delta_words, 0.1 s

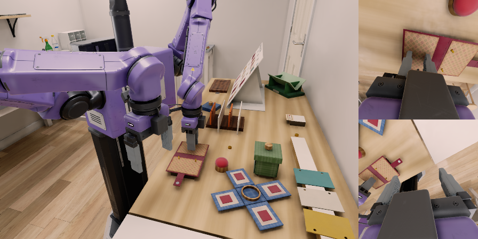R -82 325 435, 0 100 0, -63 0 -78, 94. L 26 458 670, 0 100 0, -32 0 -95, 30. Base. Camera 1303, -2 47 88, 100 5 0

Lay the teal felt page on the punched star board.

R right 0 L left 1 up 5 away 1
